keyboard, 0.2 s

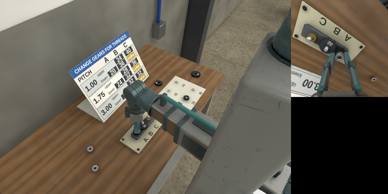R -33 761 522, 0 100 0, 1 0 -100, 25. Camera 833, 0 73 68, 100 -1 0

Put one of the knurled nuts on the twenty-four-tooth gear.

> e16 x10
